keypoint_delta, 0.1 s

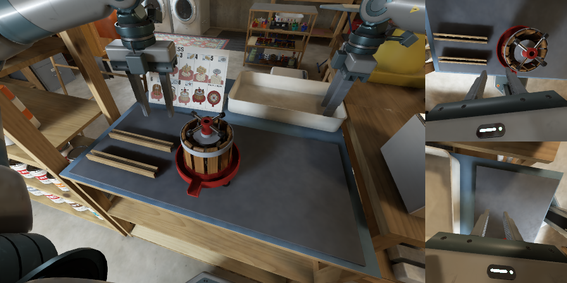R 351 324 454, 0 100 0, -29 0 -96, 40. L -143 288 389, 1 100 1, 100 -1 -8, 54. Base. Head 17 46. Camera 583, 0 72 69, 100 0 0

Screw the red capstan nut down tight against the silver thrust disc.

R500500500 L480499497499500499499499499 B500500500
